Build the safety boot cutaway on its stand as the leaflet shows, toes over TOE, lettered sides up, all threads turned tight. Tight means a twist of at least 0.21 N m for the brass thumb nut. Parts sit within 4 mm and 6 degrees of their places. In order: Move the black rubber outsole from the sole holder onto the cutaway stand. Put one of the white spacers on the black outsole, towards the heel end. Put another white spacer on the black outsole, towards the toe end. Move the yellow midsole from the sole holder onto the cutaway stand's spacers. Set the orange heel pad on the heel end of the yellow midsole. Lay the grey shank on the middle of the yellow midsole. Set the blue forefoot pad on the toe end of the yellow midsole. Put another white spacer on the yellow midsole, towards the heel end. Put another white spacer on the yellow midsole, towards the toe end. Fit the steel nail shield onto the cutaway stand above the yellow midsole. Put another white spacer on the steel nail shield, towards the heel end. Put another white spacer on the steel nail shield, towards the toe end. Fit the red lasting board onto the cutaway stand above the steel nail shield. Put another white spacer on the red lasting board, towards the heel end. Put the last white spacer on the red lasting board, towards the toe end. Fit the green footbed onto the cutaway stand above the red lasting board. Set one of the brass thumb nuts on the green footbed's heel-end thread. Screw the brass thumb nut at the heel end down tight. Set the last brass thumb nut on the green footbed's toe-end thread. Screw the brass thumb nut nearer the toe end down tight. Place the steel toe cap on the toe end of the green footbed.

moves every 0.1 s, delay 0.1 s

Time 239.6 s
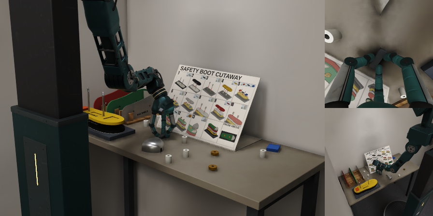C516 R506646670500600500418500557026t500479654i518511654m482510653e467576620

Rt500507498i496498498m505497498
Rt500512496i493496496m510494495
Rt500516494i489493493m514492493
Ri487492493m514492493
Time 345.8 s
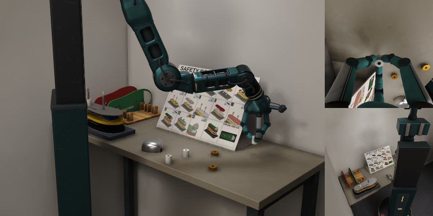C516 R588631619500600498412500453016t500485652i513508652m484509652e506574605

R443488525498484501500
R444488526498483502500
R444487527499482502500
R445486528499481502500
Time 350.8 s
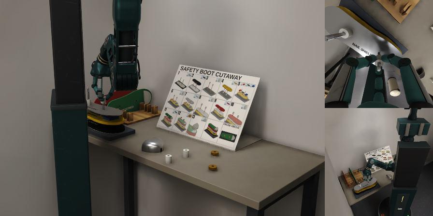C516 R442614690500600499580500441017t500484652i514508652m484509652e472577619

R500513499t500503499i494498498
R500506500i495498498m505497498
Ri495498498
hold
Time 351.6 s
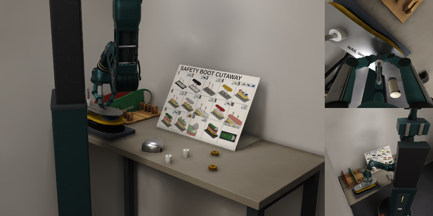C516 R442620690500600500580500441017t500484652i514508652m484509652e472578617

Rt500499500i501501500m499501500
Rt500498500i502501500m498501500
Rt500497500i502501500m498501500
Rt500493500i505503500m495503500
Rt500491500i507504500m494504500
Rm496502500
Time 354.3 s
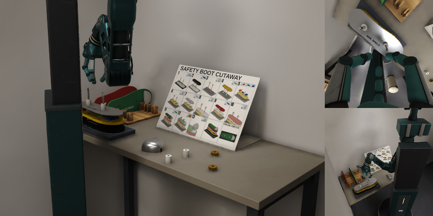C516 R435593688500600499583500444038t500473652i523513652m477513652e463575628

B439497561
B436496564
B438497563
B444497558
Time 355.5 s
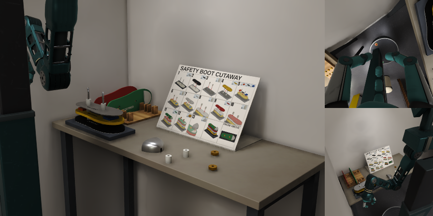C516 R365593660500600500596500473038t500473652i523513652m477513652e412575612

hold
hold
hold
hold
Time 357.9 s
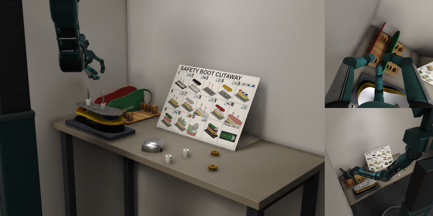C516 R431597746548571551573500431024t500480652i517510652m482510652e422564638

R526491532507501493500
R517493522505500495500
R508496511
R502498504
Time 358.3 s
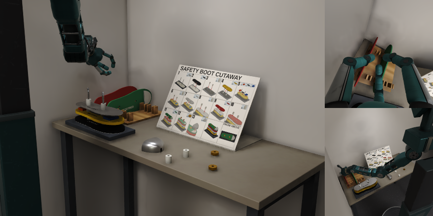C516 R441594758555562555571499430024t500480652i517510652m482510652e425557647

hold
hold
R500501500
R500505500e500504500
R500512500e500512500
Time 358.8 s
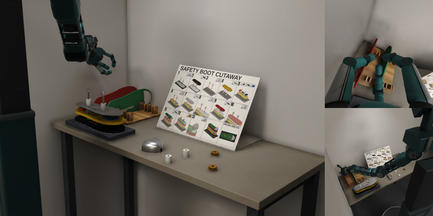C516 R441594759555561556572499430024t500480652i517510652m482510652e425556648

R500519500e499520500
R500525500e499523500
R500528500e499523500
R500527500e499522500
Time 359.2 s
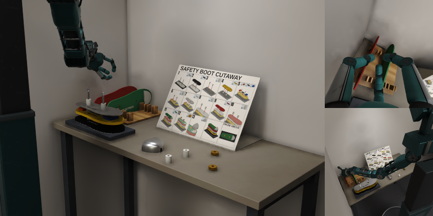C516 R441601759555561556572499430024t500480652i517510652m482510652e425562648

R500523500e499522500
R500520500e499522500
R500520499e499522500
R500521499e499521500
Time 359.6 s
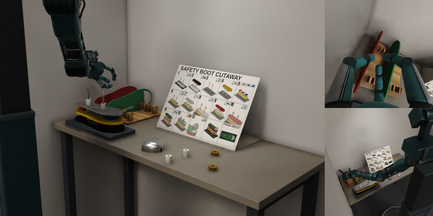C516 R441611759555561556572499430024t500480652i517510652m482510652e425571648

R500519500e499521500
R500513500e500520500
hold
R500500500
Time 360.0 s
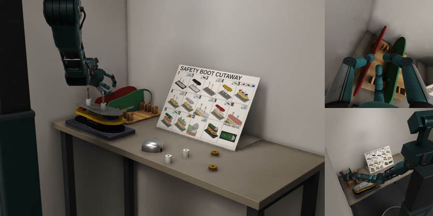C516 R441619759555561556572499430024t500480652i517510652m482510652e425580648

hold
hold
hold
R497505502
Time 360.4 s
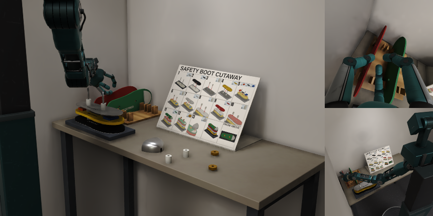C516 R441619759555561556572499430024t500480652i517510652m482510652e425581648

R494509505501500500500
R496513506
R501515506
R504514505
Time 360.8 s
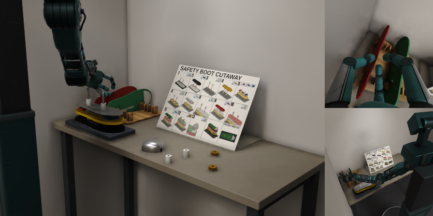C516 R440622760555561557572500430024t500480652i517510652m482510652e424579650

R504512504
R503507502
hold
hold
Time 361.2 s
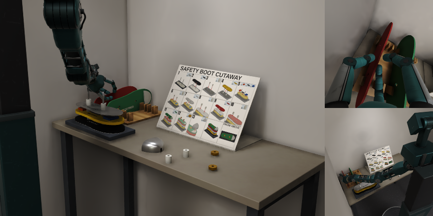C516 R441627762556561557572500430024t500480652i517510652m482510652e425576653

hold
Rt500505500i496498500m504498500
hold
Rt500505500i496497500m504498500
Rt500505500i495497500m504498500
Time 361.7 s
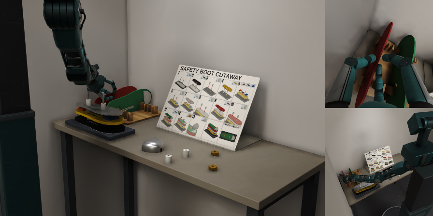C516 R441627762555561557572500430020t500482652i516509653m484509652e425576653

Rt500505500m504498500
Rt500505500i495497500m504498500
Rt500500499i497498500m504497500
Rt500506497i492495495m507496496
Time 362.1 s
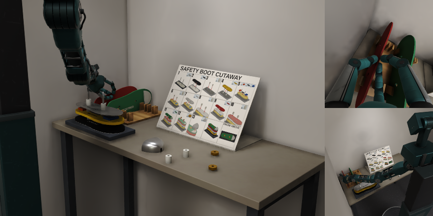C516 R441626762555561557572500430008t500488653i511506653m489507653e425576653

Rt500518489i478487484m521488485
Rt500529481i469482472m530482473
R500495500t500531478i469482471m530483472
R500487500i471482472m528483474
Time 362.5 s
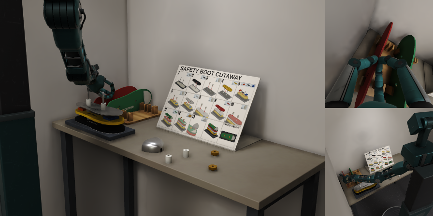C516 R441627762555561557572500430000t500489652i506503650m494503650e425576653

R500479500i471483473m527483475
R500474500t500530479i472482473m527483475
R500473500i472482473m527483475
R500477500i472482473m527483475
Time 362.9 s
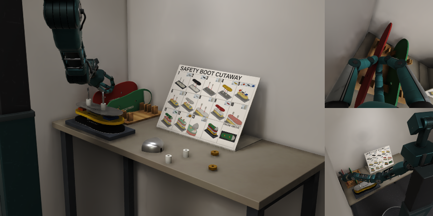C516 R441618762555561557572500430000t500489652i505503650m494503650e425578651

R500485500i472482473m527483475
R500493500i472481474m526482476
Ri472481474m526482476
Ri473481474m526482476
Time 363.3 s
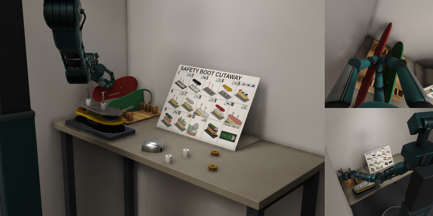C516 R441613762555561557572500430000t500489652i505503650m494503650e425578651

Ri473481474m526482476
R500497500i473481474m526482476
R500491500i473480474m526481476e500492500
R500482500t500531478i473480474m525481476e500484500
R500475500i474480474m525481476e500479499
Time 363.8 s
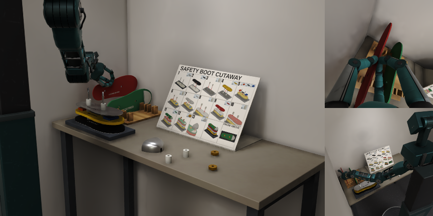C516 R441610762555561557572500430000t500489652i505503650m494503650e425577651

R500474499i474480474m525481476e500479499
R500477499i474480474m525481476e500479499
R500479499i474480474m525481476e500479499
R500485500i474479474m524481476e500479500
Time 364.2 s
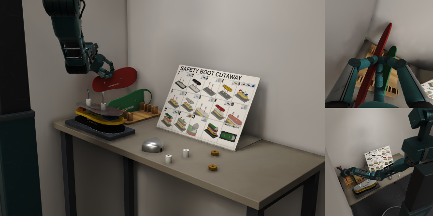C516 R441600762555561557572500430000t500489652i505503650m494503650e425568651

R500492500i474479475m524481477e500485500
Ri475479475m524480477
Rt500531477i475479474m524480477
Ri475479475m524480477
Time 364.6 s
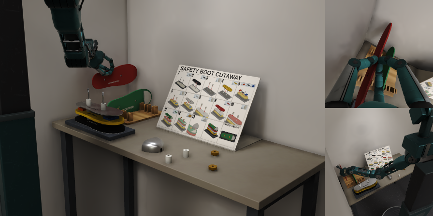C516 R441598762555561557572500430000t500489652i505503650m494503650e425562651

Ri475479475m523480477
R500498499i475479475m523480477
R502496493503500502500i475479475m523480478
R504494485505501505500i475479475m523480478
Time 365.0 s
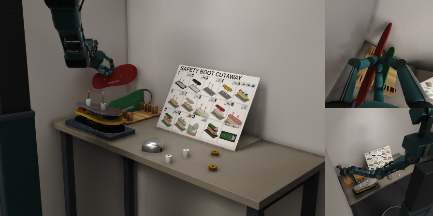C516 R441597762555561557572500430000t500489652i505503650m494503650e425562651

R506489472507502508500t500532477i476479475m523480478
R507483463509503510500i476479475m522480478
R506479454509502509500i476479476m522480479
R504476451508501507500i476479476m522480479
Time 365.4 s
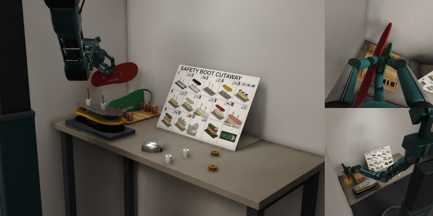C516 R443592750549561562569516429000t500489652i505503650m494503650e427572640

R502476449506500505500i476478476m522480479
R502477449504500502500t500532476i477478476m522480479
R501480448502500499500i477478476m521480479
R501482448499500497500i477478476m521480479
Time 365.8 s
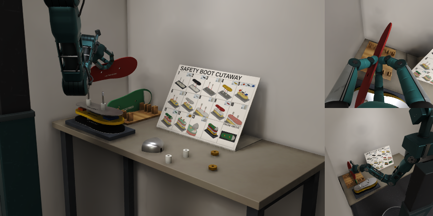C516 R444582730546559567568526431000t500489652i505503650m494503650e428582622

R502486447496501494500i477478476m521480479
R504491447493502491500i477478477m521480480
R506499447489503489500i477478477m521480480
R507505449485503487500i478478477m520479480
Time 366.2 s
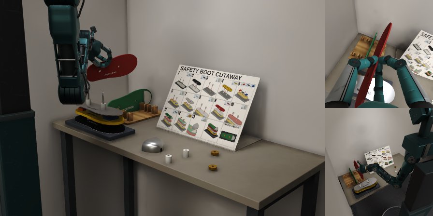C516 R445578710550558564569518430000t500489652i505503650m494503650e428586608

R509513451481504486500i478478477m520479480
R509520452477505485500i478478477m520479480
R509525455474506484500i478478477m520479480
R507528458473506484500t500532475i478478477m520479480
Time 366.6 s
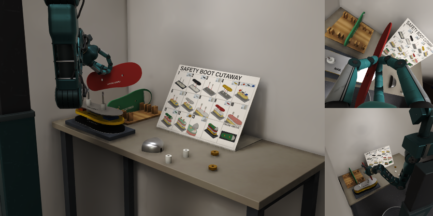C516 R449583687566561544565482426000t500489652i505503650m494503650e427588599

R505531462472506484500i478478478m519479481
R503532464473506484500i479477478m519479481
R501531467473505483500i479477478m519479481
R499532469474503483500i479477477m519479481
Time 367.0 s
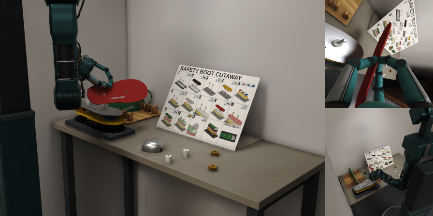C516 R451596671582555515551442436000t500489651i506503650m494503650e426588596

R498533471474501482500i479477478m519479481
R498535471475500481500t500533475i479477478m518479481
R498538472477499480500i479477478m518479482
R499542472478497480500i480477478m518479482
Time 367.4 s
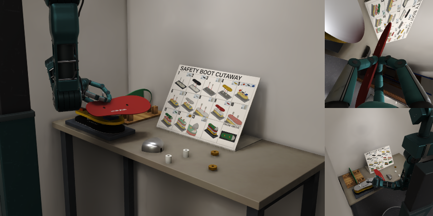C516 R451609658594534498530413462000t500489651i506503650m494503650e426588593

R502545471480494481500i480477478m518479482
R505547471482492483500i480477478m518479482
R507548473485492487500i480477479m517479482
R508545476488494490500i480477479m517479483
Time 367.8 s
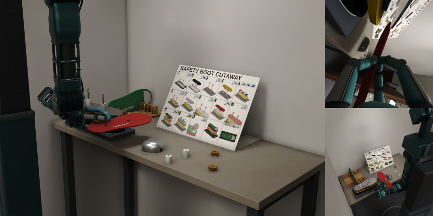C516 R452627647600506501507401490000t500489651i506503650m494503650e427588589

R507535483492496495500i480477479m517478483
R505524490496498498500i481477479m517478483
R502514496i481476479m517478483
Ri481476479m516478482
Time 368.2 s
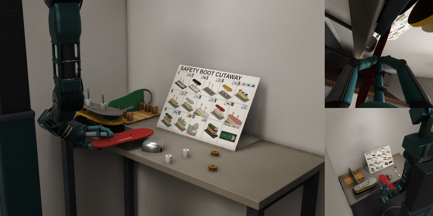C516 R455639641600499506499400499000t500489651i506503650m494503650e428588589

R500501500i481476479m516478482
Rt500533474i481476479m516478483
Ri482476479m516478483
R500500500i482476479m516478483
Ri482476479m515478483
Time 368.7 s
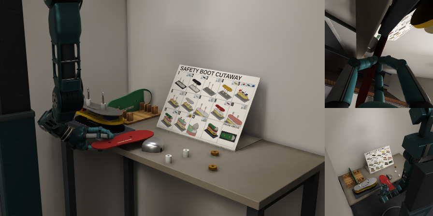C516 R455641640600500505500400499000t500489651i506503650m494503650e427588590

Ri482476480m515478484
Ri482476480m515478484
Ri482476480m515478484
R499501500i483476480m515478484
R495505500499499500500i483476480m514478484
R491510501499498500500i483476480m514477484
R491513501i483476481m514477484
R493514501500499500500i483476481m514477484
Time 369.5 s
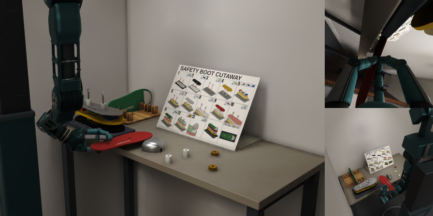C516 R453643640600500507500400500000t500489651i506503650m494503650e426588591

R496512500i483476480m514477484
R499510500i483476480m514477484
R500506500i483476480m514477484
Ri483476480m514477484
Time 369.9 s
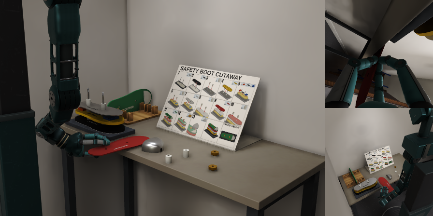C516 R451648641600499508499400500000t500489651i506503650m494503650e423588595

Rt500534473i483476480m514477484
Ri483476480m514477484
Rt500527481i484483485m514485488
Rt500510495i495493496m504494497
Rt500499500i501500500m499500500
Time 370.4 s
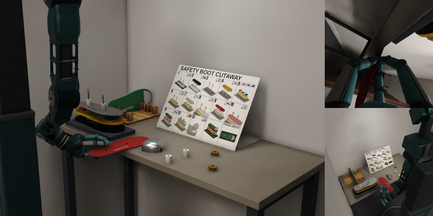C516 R451648641600500508500400500000t500489651i506503650m494504650e423588596

Rt500499500
Rt500499500i501501500m499501500
Rt500499499i502501500m498501500
Rt500496499i507504500m494503500
Rt500488499i515508500m488507501
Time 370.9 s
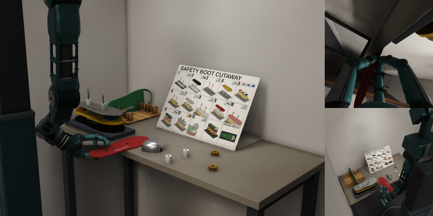C516 R451648641600500508500400500006t500485652i508505651m492505650e423588596

Rt500486500i512507502m489507502
Rt500493501m491505502
Rt500499501
hold
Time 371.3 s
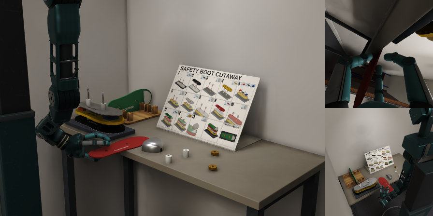C516 R451648641600500508500400500032t500473652i520512652m481511652e423588596

R499500500
R490500501t500501500
R481500503
R473499505
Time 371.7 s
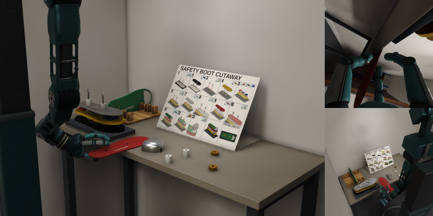C516 R451648641600500508500400500033t500474652i521512652m479512652e422588596

R472498505
R476493504
R482488502
R491481501501500501500
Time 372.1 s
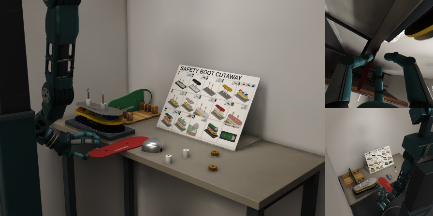C516 R440648643600499508499400500033t500475652i521512652m479512652e416587602

R499476500501501502500
R509476499502506507500
R517479497503510512500
R530482493503515517500
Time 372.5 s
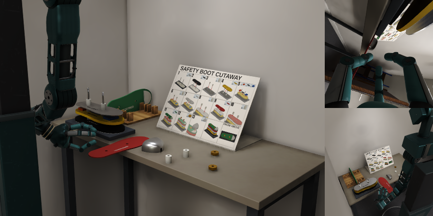C516 R438639643600504505504400499033t500475652i521512652m479512652e421588597

R542483488501518519500
R551485482499519520500
R554488477498518519500
R551492472498516517500
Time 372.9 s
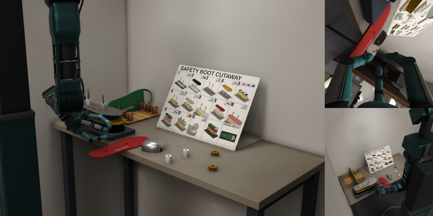C516 R450633639595527485526404494033t500475652i521512652m479512652e429588586

R545496470497513515500
R540501467497510514500
R537505466498509514500
R533508463499508514500
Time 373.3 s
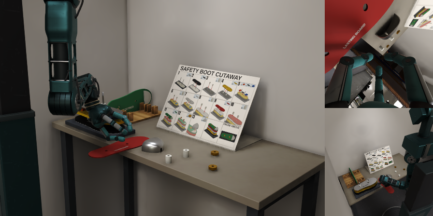C516 R472631625578550463549414488033t500475652i521512652m479512652e426588579

R529510461500506514500
R524514459502505514500
R520518459503504515500
R516521460505503515500
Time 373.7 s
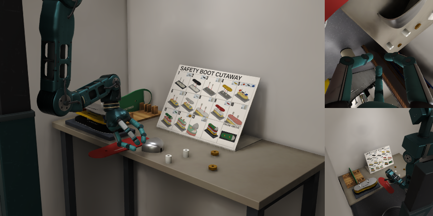C516 R483635611565563457563424484033t500475652i521512652m479512652e419587578

R512523460508501515500
R508526462512499514500
R504529464514498513500
R500530468517496511500
